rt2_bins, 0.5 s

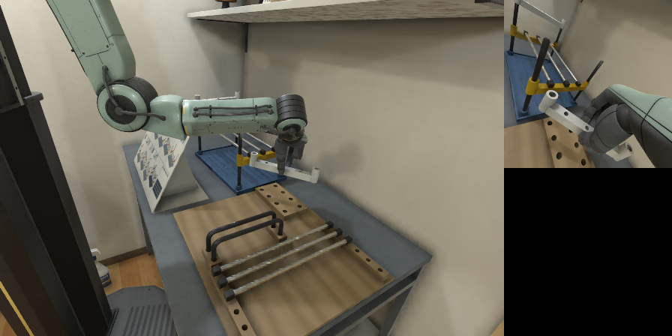R 567 119 163, 1 15 -99, 47 87 13, 15, tips 19 39 148, 30 72 150, 8 73 150, -13 52 67. Base. Camera 365 -568 524, 13 88 -46, 99 -12 5

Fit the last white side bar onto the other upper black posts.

0 141 176 181 131 129 197 254 128 128 128 128 128 128 128 128 128 128 128 128 128 128 128
